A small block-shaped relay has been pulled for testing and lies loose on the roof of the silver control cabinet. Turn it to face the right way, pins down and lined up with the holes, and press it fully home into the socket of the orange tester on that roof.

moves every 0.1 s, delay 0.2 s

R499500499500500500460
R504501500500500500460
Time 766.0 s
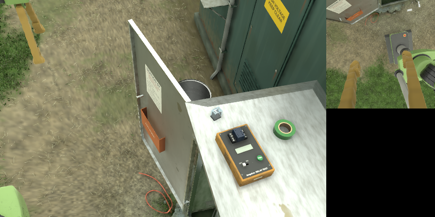C554 R425644402500600500520500402096e344597284

R514504500500499500460
R527509499500497500460
R539513498500496500460
R547515497500496499500
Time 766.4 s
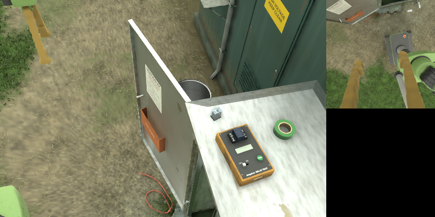C554 R432646402500600500522500402073e345596287

R550516497500496499500
R551517497500496499500
R552517498499496499500
R551516497499496499500
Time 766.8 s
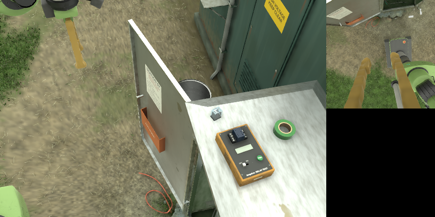C554 R454654401499600501528501404041e350594299

R551516497500496499500
R551516497500496498500
R551516497500496498500
R551517498500496499500
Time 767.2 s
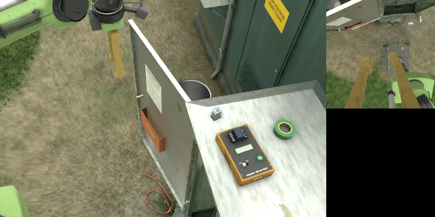C554 R477661399499600500534501406041e362593311

R551517497500496499500
R551517497499496499500
R550517497499496499500
R551519498500495499500
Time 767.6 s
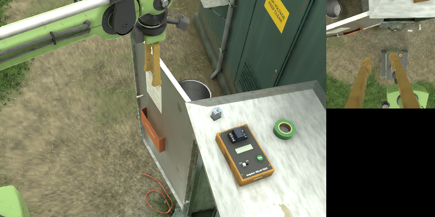C554 R500669398499600500540501408041e377594321

R550522497500495499500
R547525497500496499500
R545527498500496499500
R541530498500496498500
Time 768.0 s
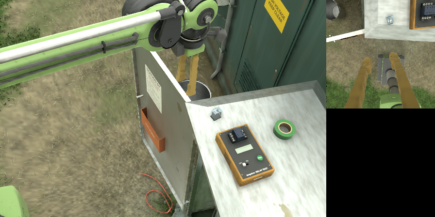C554 R523679397499600500546501411041e395599329

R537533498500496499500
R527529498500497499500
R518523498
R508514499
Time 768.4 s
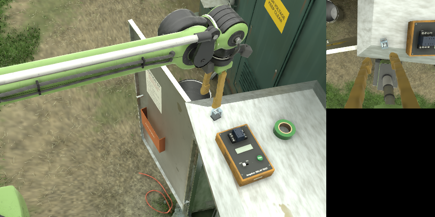C554 R539693397499600500551500414041e409605334

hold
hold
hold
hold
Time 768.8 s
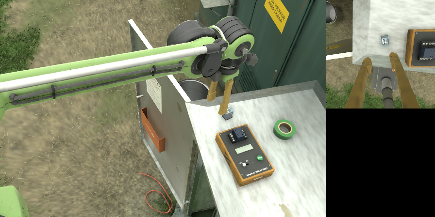C554 R542697396500600500551500414041e412606335

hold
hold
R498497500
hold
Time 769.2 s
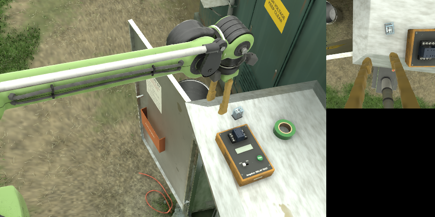C554 R542697396500600500551500414041e412606335

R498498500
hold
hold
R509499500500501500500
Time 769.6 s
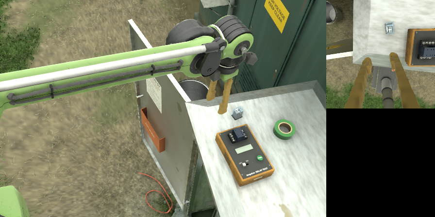C554 R542697396500600500551500414041e411606335

R522500500500503500500
R537503501500504500500
R542506501500504500500
R532518500500503500500
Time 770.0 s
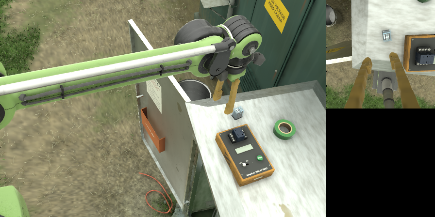C554 R551697397500600500548500412041e419611337

R515528499
R503524500
R500516500
R499508500
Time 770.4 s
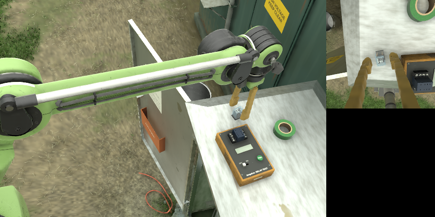C554 R560707397499600500545500411041e428617340

R498502500
hold
R499498500500500500460
R499498500500500500460
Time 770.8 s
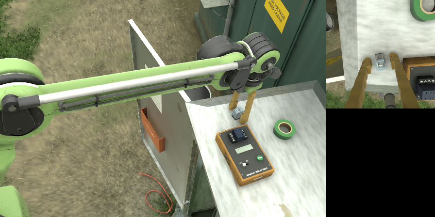C554 R560710397500600500545500411041e429617340

R499498500500500499460
R499499500500500499460
hold
hold
hold
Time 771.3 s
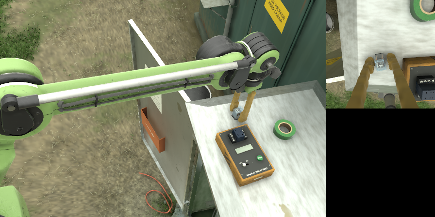C554 R560710397500600500545500411021e428617340

hold
hold
hold
hold
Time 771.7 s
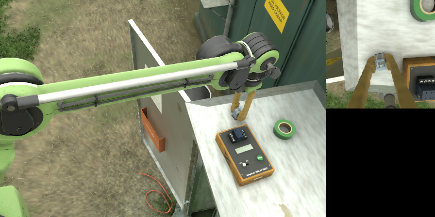C554 R560710397500600500545500411019e428617340

hold
R498491499500502500500
R498484498500505500500
R498482497500511500500
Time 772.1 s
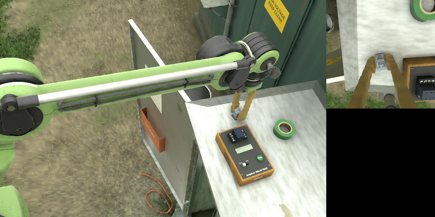C554 R560710397500600500545500411019e428617340

R499483497500516500500
R499483498500519500500
R498484498500519500500
R498484498500519500500
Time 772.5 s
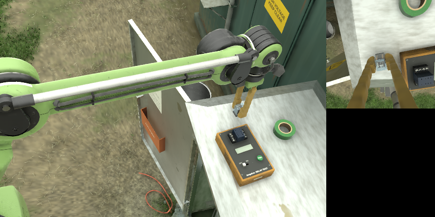C554 R560702396500600500528500404019e427615339

R498484497500519500500
R498483496500519500500
R498483496500519500500
R498484495500519500500
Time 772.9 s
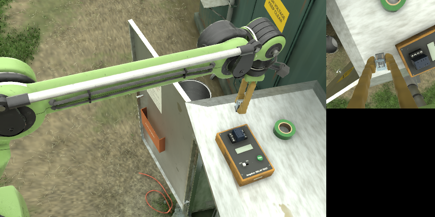C554 R560696395500600500499500400019e425614338

R497485494500519500500
R497486493500519500500
R497486492500519500500
R496488490500519500500
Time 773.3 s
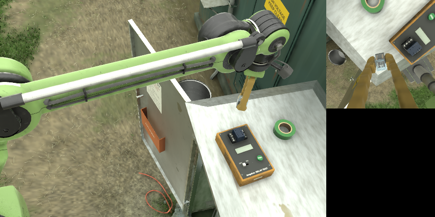C554 R559690392500600500470500405019e424613336

R495490489500518500500
R495492487500519500500
R495495486499519500500
R495498485499519500500
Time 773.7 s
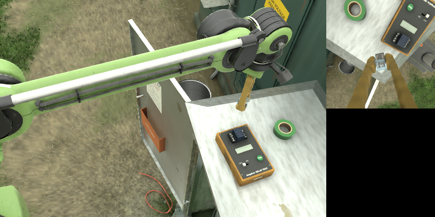C554 R558685388500600500444500417019e421611334

R495500485500519500500
R495500485500519500500
R495500486500519500500
R495502486499518500500
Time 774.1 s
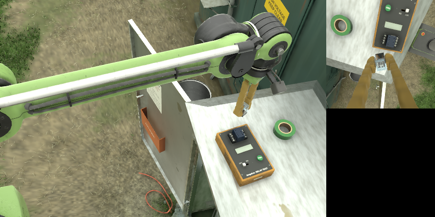C554 R556685381500600500422500437019e418609331

R495503485499518500500
R495503486500514500500
R495503488500509500500
R497502492
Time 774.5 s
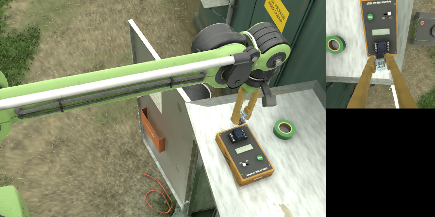C554 R554687375500600500408500460019e416607328

R498500497500501500500
hold
hold
R501501499
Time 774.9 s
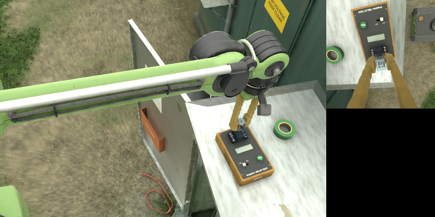C554 R554688372500600500406500465019e415606328

R503503498500501500500
R503505497
R501505498
R500505499
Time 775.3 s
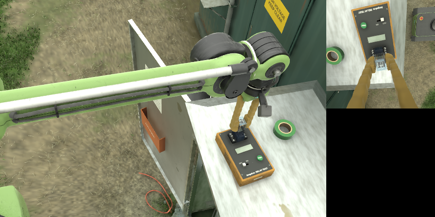C554 R555689372500600500406500466019e416607328

R499505500
R499505500
R499504500
R499504500
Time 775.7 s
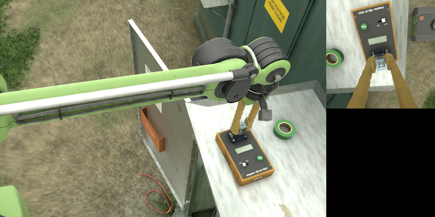C554 R555692372500600500406500466019e417607328

R499505500
R499508500
R499510500
R499512500
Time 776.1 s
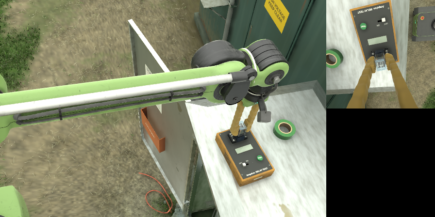C554 R555693372500600500406500466019e417607328

R499514500
hold
hold
hold
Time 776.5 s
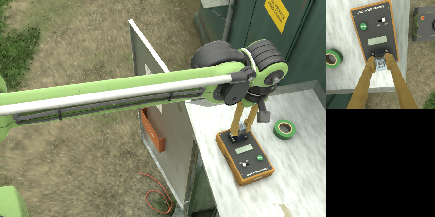C554 R555693372500600500406500466020e417607328

R499509500
R499504500
R499500500
R498497500
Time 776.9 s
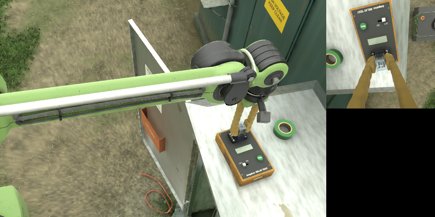C554 R555693372500600500406500466019e417608328

hold
hold
R499496500
R499497500500500500521
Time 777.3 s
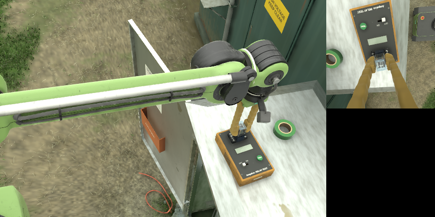C554 R555693372500600500406500466019e417607328

hold
R498499499
R499500500
R499495500500500500528
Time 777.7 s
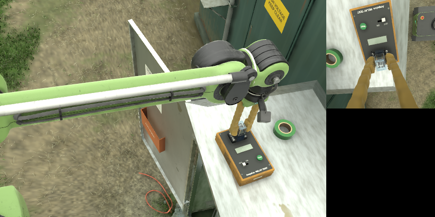C554 R555693372500600500406500466031e417607328

R499487500
R496478499
R492470497
R483466495
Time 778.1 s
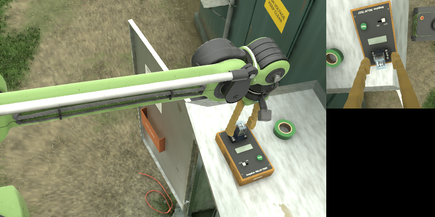C554 R555690372500600500406500466057e416607328

R472467492
R467471490
R468474490
R474479492
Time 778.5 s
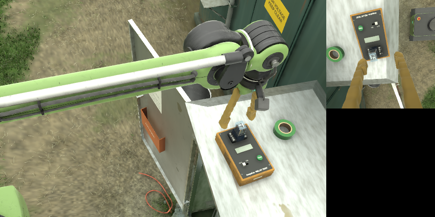C554 R546676369500600500406500466063e405602324

R480485494
R487491497
R495496499
hold
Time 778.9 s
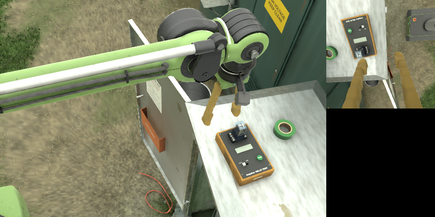C554 R536669366500600500406500466063e396598321

R499499499
hold
hold
hold
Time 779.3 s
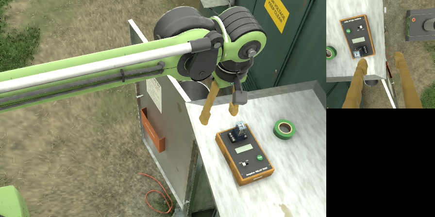C554 R536668366500600500406500466063e396598321

hold
hold
hold
hold
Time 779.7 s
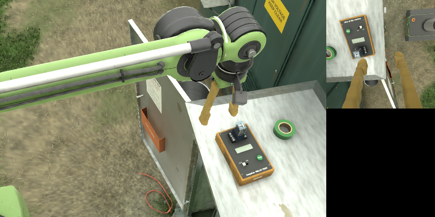C554 R536668366500600500406500466063e396598321

hold
hold
hold
hold
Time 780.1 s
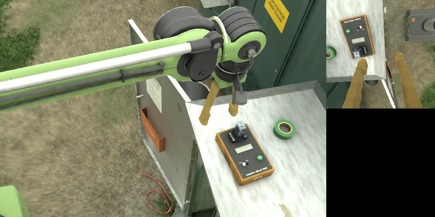C554 R536668366500600500406500466063e396598321

hold
hold
hold
hold
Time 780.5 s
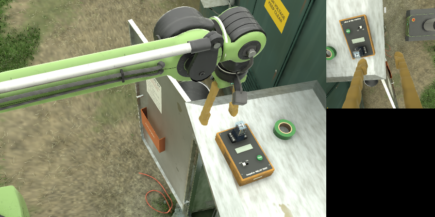C554 R536668366500600500406500466063e396598321

done
